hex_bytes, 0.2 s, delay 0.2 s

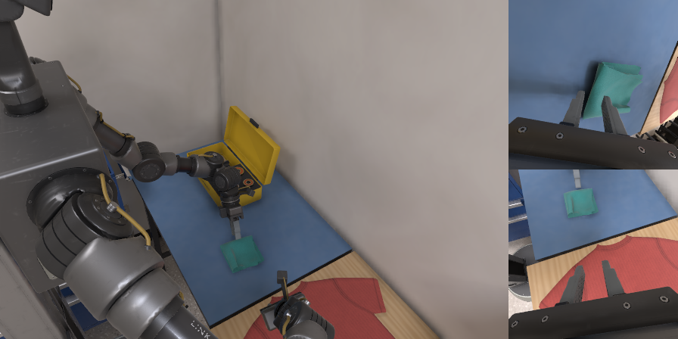R 90 917 518, -9 79 61, 92 -17 36, 30. L -35 1036 858, 16 90 -41, 32 -44 -84, 30. Base. Camera 1072, 2 65 76, 100 -3 0

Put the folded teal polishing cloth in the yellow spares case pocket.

800800800800800800B978027EA849800800800B9D800800800
